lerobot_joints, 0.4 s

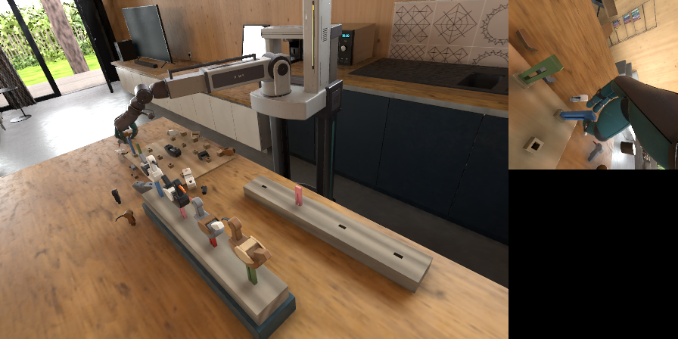R joints 25 91 146 -10 -48 -22, 718 -351 1028, -5 -41 -91, 99 -13 1, 21, tips 15 30 122, 24 66 123, 6 66 123, -9 31 79, -18 32 70. Torso joints 709. Base. Camera 1155 899 1541, -59 -60 -54, -66 74 -11
{"j1.pos": 25.3, "j2.pos": 90.6, "j3.pos": 146.0, "j4.pos": -10.1, "j5.pos": -47.8, "j6.pos": -22.4, "grip.pos": 23, "thumb_x.pos": 14.6, "thumb_y.pos": 29.6, "thumb_z.pos": 121.7, "index_x.pos": 23.7, "index_y.pos": 65.9, "index_z.pos": 123.2, "middle_x.pos": 6.1, "middle_y.pos": 65.7, "middle_z.pos": 122.8, "ring_x.pos": -8.6, "ring_y.pos": 31.1, "ring_z.pos": 78.6, "little_x.pos": -17.9, "little_y.pos": 32.2, "little_z.pos": 70.3, "t1.pos": 709.3, "forward.pos": 0.0, "left.pos": 0.0, "turn_left.pos": 0.0}

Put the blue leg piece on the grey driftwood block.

{"j1.pos": 25.3, "j2.pos": 90.6, "j3.pos": 146.1, "j4.pos": -10.1, "j5.pos": -47.8, "j6.pos": -22.4, "grip.pos": 10, "thumb_x.pos": 14.7, "thumb_y.pos": 35.9, "thumb_z.pos": 121.8, "index_x.pos": 23.7, "index_y.pos": 59.9, "index_z.pos": 122.2, "middle_x.pos": 6.1, "middle_y.pos": 58.2, "middle_z.pos": 122.8, "ring_x.pos": -8.7, "ring_y.pos": 30.9, "ring_z.pos": 78.0, "little_x.pos": -17.5, "little_y.pos": 32.4, "little_z.pos": 70.8, "t1.pos": 709.4, "forward.pos": 0.0, "left.pos": 0.0, "turn_left.pos": 0.0}
